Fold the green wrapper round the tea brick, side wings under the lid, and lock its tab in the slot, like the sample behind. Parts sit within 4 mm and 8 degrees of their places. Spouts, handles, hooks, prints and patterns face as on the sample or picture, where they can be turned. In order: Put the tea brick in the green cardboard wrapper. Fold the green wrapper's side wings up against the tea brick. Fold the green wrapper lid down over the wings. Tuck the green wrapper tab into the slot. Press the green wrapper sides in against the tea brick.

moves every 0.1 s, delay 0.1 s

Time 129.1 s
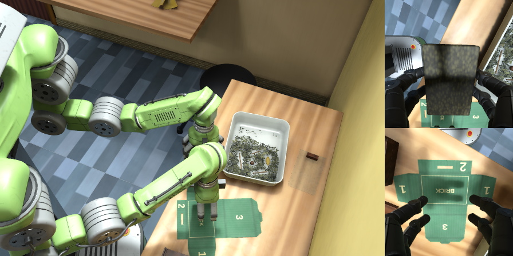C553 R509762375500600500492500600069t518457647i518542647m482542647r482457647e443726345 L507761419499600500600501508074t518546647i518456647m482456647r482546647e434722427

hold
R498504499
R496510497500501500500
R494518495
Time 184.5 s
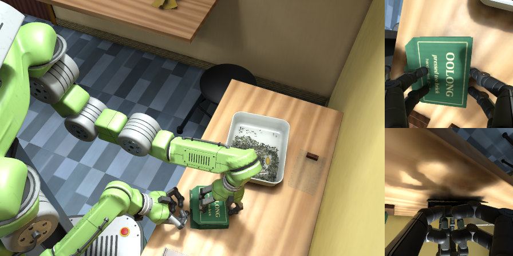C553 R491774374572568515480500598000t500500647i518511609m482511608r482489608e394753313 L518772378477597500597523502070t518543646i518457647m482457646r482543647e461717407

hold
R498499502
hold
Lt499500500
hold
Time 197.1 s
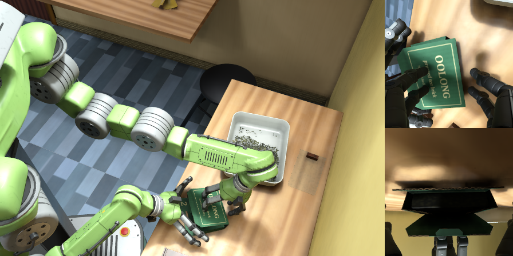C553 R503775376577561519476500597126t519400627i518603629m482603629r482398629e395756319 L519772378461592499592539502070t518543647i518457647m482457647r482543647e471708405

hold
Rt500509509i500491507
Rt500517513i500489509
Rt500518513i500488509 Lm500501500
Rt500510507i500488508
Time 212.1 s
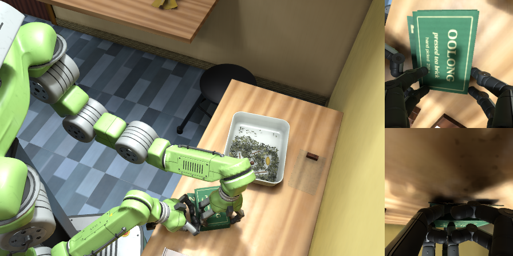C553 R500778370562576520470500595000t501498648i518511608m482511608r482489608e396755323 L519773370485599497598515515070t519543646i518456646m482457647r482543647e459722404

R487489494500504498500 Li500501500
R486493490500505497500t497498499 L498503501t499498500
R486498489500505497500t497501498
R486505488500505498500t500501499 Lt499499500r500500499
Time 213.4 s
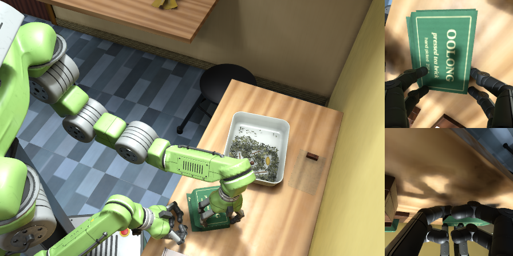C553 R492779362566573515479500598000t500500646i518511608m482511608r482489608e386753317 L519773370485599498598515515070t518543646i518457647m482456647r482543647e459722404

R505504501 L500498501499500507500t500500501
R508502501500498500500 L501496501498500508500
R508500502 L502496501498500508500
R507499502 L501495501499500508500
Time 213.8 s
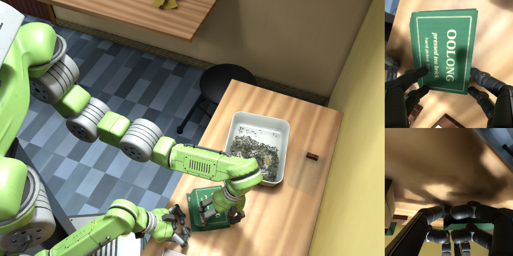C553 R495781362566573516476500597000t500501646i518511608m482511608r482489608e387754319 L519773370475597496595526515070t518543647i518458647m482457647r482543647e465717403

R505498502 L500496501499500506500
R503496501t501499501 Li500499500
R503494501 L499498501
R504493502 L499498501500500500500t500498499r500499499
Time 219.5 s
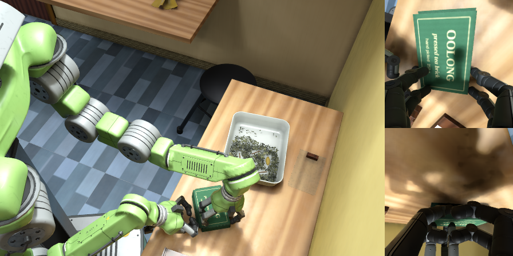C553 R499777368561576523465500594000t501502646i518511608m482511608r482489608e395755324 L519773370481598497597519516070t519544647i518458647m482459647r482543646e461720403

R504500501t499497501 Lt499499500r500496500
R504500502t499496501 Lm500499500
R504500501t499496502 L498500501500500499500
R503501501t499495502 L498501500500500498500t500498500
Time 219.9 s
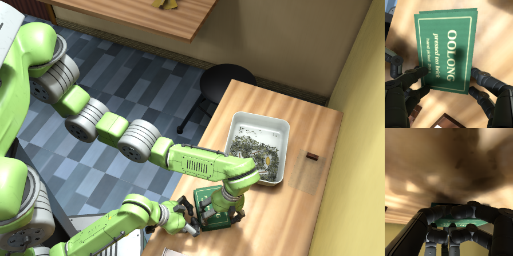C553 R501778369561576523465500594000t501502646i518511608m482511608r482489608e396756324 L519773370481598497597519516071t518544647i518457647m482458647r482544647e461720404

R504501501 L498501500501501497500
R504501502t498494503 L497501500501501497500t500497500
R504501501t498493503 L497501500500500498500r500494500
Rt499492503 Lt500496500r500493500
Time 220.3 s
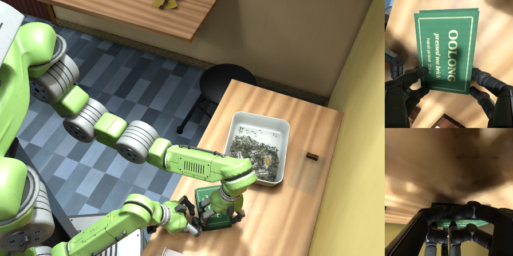C553 R502778369561576523465500594000t500503646i518511608m482511608r482489608e397756325 L519773370485599498598515515072t518545647i518457647m482457647r482545647e459722404

hold
R502500501t499493503 Lt500495500r500492500
R499500501t499492503
R495499500t499491504 Lt500494500
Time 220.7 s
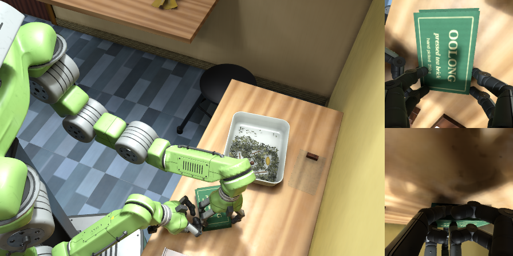C553 R502778369561576523465500594000t500503646i518511608m482511608r482489608e397756325 L519773370486599498598514515072t518545647i518457647m482457647r482545647e459722404

R490496499t499490504 Lr500492500
R486493498t499491503 Lt500495499r500492499
R487488498 Lr500494499
R491484499t501505498
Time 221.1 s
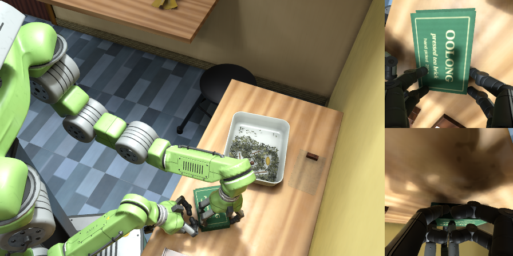C553 R498777368561576523465500594003t499492650i518511608m482511608r482489608e393755322 L519773370485599498598515515068t518540646i518456647m482456647r482540646e459722404

R496485500t501508497 Lt501500500r500498500
R498492500 Lt500501500
Lt500502500m500501500r500499500
L499500501t500502500i500502499r500499500
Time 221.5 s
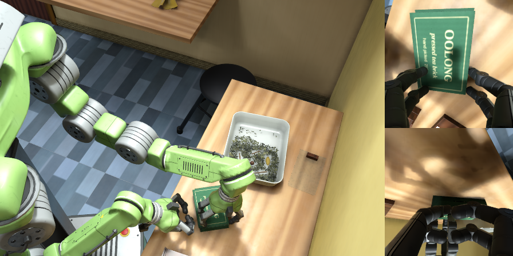C553 R496772368561576523465500594000t500499647i518511608m482511608r482489608e394754322 L519773370485599498598515515068t519540646i518456647m482456647r482539646e459722404

Rt500501500 Lt500502501r500501500
hold
L499499501t500501500i500499500m500502500r500501500
L500496501r500502500
L501490502
L502480505m500500499r500502500
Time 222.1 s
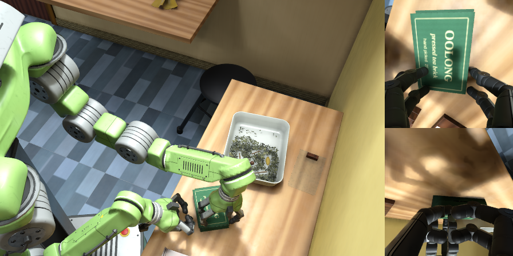C553 R496772368561576523465500594000t500500647i518511608m482511608r482489608e394754323 L519772370485599498598515516070t519543646i518457646m482458647r482542646e459721404

R499499501 L501474510m500499500
R500498503500500504500 L499474521499498499500
R503496505499501508500 L497477532498496500500
R507492508497502513500 L496481539497494500500
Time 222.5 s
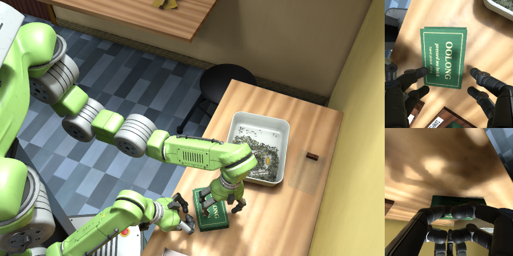C553 R497771368557579522465499594000t500500647i518511608m482511608r482489608e398754325 L519762378486599496597514518070t519543646i518457646m482457647r482542646e457716408

R510490511496503516500 L496485542496492500500
R513489513496504518500 L495489543496491500500
R515490514496504518500 L494490543496492500500
R517491514495505518500 L494491543496492501500
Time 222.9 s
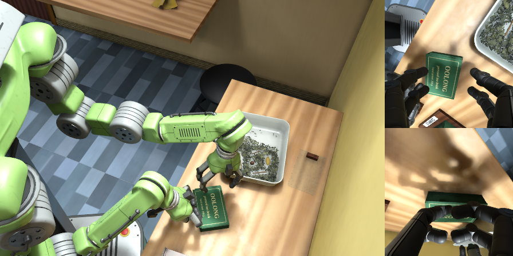C553 R502768373537592515471496596000t500500647i518511608m482511608r482489608e418749335 L517756395488599488595515529070t519543646i518457646m482457647r482542646e452715419

R518494513495505518500 L494493543496491501500
R518497511495506518500 L494495542495491501500
R518500509494506517500 L494496540495492501500
R516502508494505515500 L495496535496493501500
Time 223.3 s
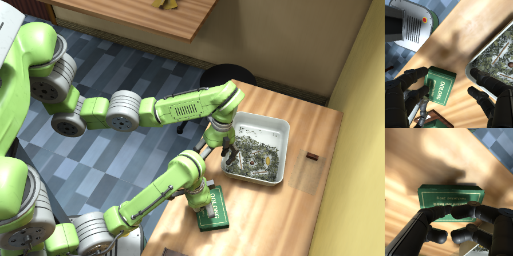C553 R509767378513599505480497598000t500500647i518511608m482511608r482489608e438737344 L515754413489597479590518539070t519543646i518457646m482457647r482542646e448714428

R513503506495505513500 L496498529497494501500
R508503503497504508500 L497498520498496501500
R504502501499502504500 L497499512
R501501499500500501500 L497499505
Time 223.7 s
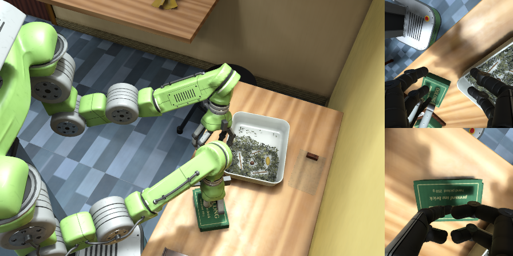C553 R513768380500600500485500599000t500500647i518511608m482511608r482489608e447730348 L514753422489596475587521544070t519543646i518457646m482457647r482542646e446713432

L498499501
hold
R499500500
hold
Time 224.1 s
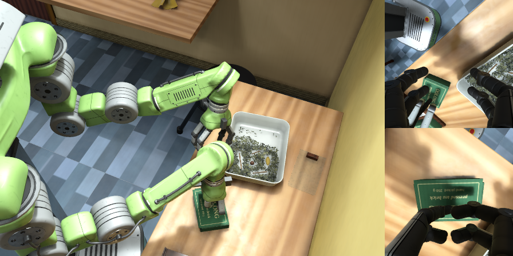C553 R514768379500600500485500599000t500500647i518511608m482511608r482489608e448730348 L514753423489596475588521544070t519543646i518457646m482457647r482542646e446713433

hold
L499499499
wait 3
Rt501494502i500502505m500502505r500498505
Rt505468507i500517523m500517523r500483523
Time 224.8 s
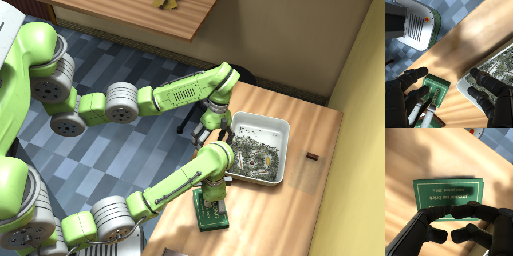C553 R514768380500600500485500599000t500499647i518511610m482511609r482489609e448730348 L514753422489596476588521544070t519543646i518457646m482457647r482542646e446713433

Rt511435501i500553533m500553533r500447533
Rt514418484i500580516m500580517r500420517
Rt512435476i500572496m500572496r500428496
Rt507464479i500542486
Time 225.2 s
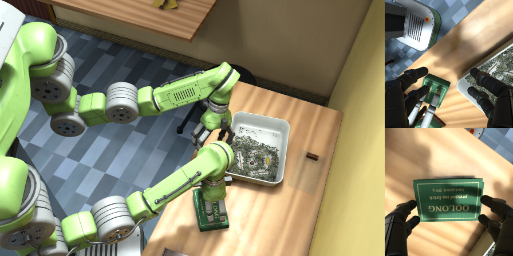C553 R514768380500600500485500599126t514414639i518587638m482586638r482413638e448730348 L514753422489596476588521544070t519543646i518457646m482457647r482542646e446713433

Rt504485488i500516490m500516490r500484490
Rt502495495
hold
R499503499t500505504i500494504m500493504r500506504
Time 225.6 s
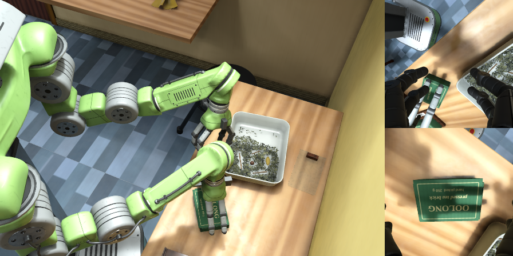C553 R514768380500600500485500599126t518399627i518602629m482601630r482398629e448730348 L514753422489596476588521544070t519543646i518457646m482457647r482542646e446713433

R500509499t500511509i500487508m500488508r500512508
R500515500t500512509i500487508m500487508r500513508
R500519500t500512509i500488507m500488507r500511507
R500518500t500511508i500489507m500490507r500509506
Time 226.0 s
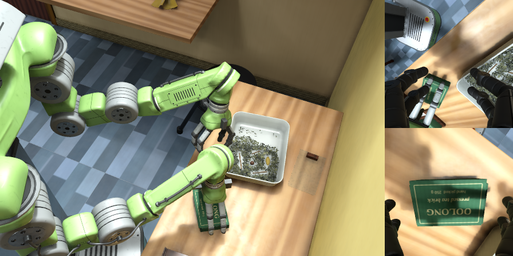C553 R514774380499600500484500599126t518412637i518588637m482587638r482411637e447734348 L514753422489596476588521544070t519543646i518457646m482457647r482542646e446713433

R500513499t500509507i500489508m500489508r500512508
R499506499t500510506i500490506m500490506r500513507
R499502499t500509504i500489505m500493503r500512505
Rt500508503i500494503m500498501r500505503
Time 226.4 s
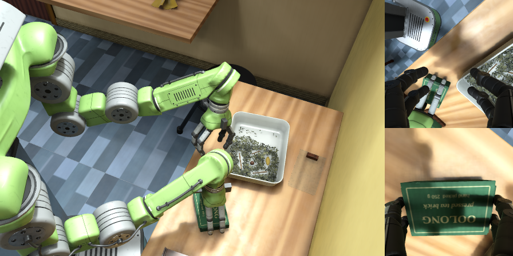C553 R514778379500600500485500599126t518424646i518576645m482577645r482424645e447736348 L514753422489596476588521544070t519543646i518457646m482457647r482542646e446713433

Rt500495497i500501500m500498501r500499500
Rt500503500i500487504m500483505r500513504
R499499500t500514504i500471507m500468508r500529507
Rt500522506i500461507m500459507r500539507
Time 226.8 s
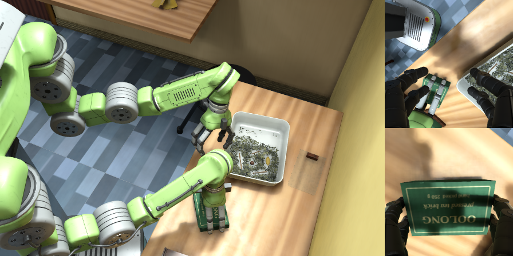C553 R514777380500600500485500599126t518426645i518572646m482572647r482426646e447736348 L514753423489596476588521544070t519543646i518457646m482457647r482542646e446713433

R499498499t500518504i500468506m500466506r500534506
Rt500514504i500474506m500472506r500529507 L499499499
Rt500512503i500477505m500475505r500526506
R500497500t500510503i500480505m500478505r500523506
Rt500509503i500483505m500481505r500521506
Rt500508503i500486504m500484505r500519506
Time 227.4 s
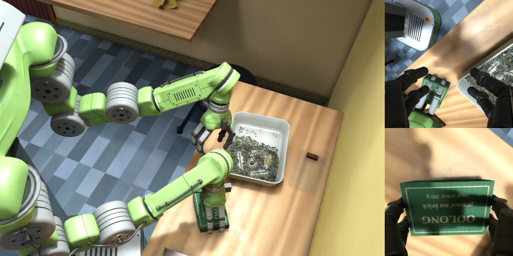C553 R514777379500600500485500599126t518425645i518572647m482572647r482425645e447736348 L514753422489596476588521544070t519543646i518457646m482457647r482542646e446713432

Rt500506502i500488503m500486504r500517505
Ri500489503m500486504r500516505
Rr500517505
hold
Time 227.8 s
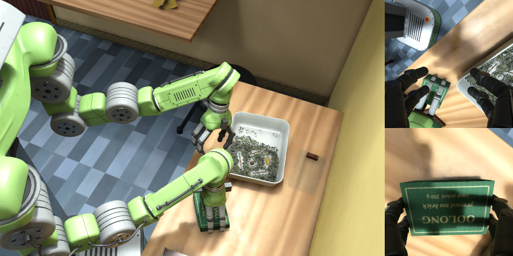C553 R514777380500600500485500599126t518425645i518573646m482573646r482425646e447736348 L514753422489596476588521544070t519543646i518457646m482457647r482542646e446713432

Rm500486504
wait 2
R499501499
Rt500505502i500490504m500487504r500515505
R499501500
R499500500
Rt500508503i500486504m500485505r500520506
Rt500510503i500483504m500482505r500523506
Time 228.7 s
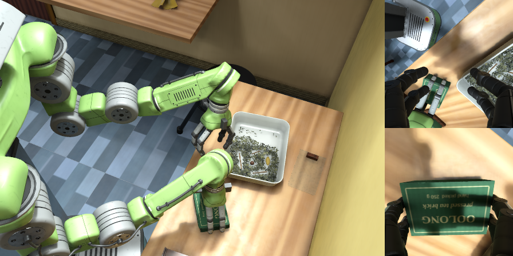C553 R514777379500600500485500599126t518426645i518572646m482573647r482425646e447736348 L514753422489596476588521544070t519543646i518457646m482457647r482542646e446713432

Ri500482504m500480505r500524506
Rt500511503m500479505r500525506
R498500499t500510503i500483505m500480505r500522506
Rt500508503i500485505m500483505r500521506
Rt500507502i500487504m500484504r500519505
Rt500506502i500488504m500486504r500517505
hold
Rt500504502i500491503m500489504r500513504
Rt500501500i500497501m500496501r500504501
Rt500499500i500501500m500501500r500499500
Rt500499500
Rt500499500i500501500m500501500r500499500
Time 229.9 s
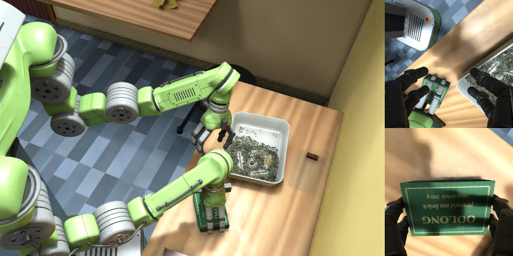C553 R514777379500600500485500599126t518423644i518576645m482576645r482423645e447736348 L514753422489596476588521544070t519543646i518457646m482457647r482542646e446713432

Rt500498500i500501500m500501500r500499500
Rt500495498i500505498m500505498r500496498
Rt500492495i500509494m500510494r500491494
Rt500492494i500510493m500510493r500491494
Ri500507495m500507495
hold
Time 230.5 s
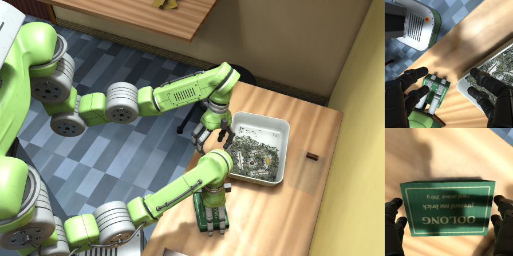C553 R514778379500600500485500599126t518414639i518585640m482585640r482414640e447736348 L514753422489596476588521544070t519543646i518457646m482457647r482542646e446713432

Rt500499500
hold
hold
Rr500501500
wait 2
R499498500
R499496500
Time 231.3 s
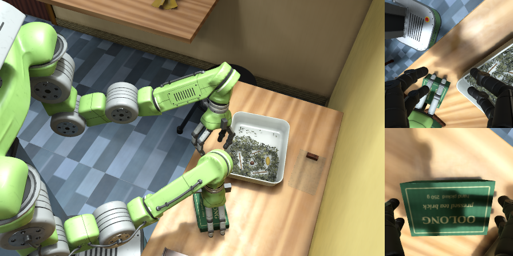C553 R514777379500600500485500599126t518413639i518587639m482587639r482414638e447736348 L514753422489596476588521544070t519543646i518457646m482457647r482542646e446713432

R499489499
R498483499
R497478499
R495477499
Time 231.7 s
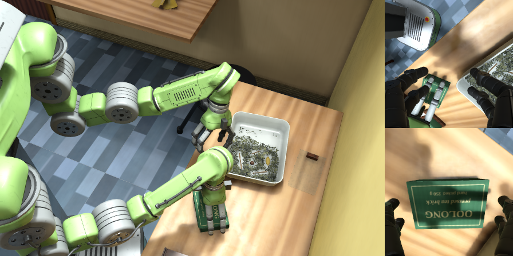C553 R514771379500600500485500599126t518413639i518587639m482587639r482414638e447733348 L514753422489596476588521544070t519543646i518457646m482457647r482542646e446713432

R493476499
R491476499
R490478499
R489481498
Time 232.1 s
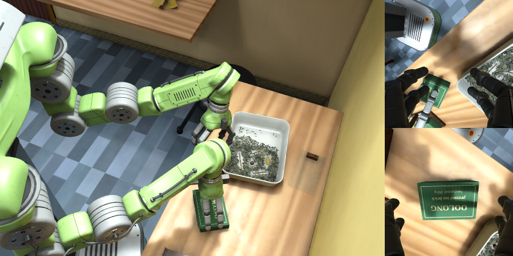C553 R510762379500600500485500599126t518413639i518587639m482587639r482414638e445726347 L514753422489596476588521544070t519543646i518457646m482457647r482542646e446713433

R490486498
R493491499
hold
hold
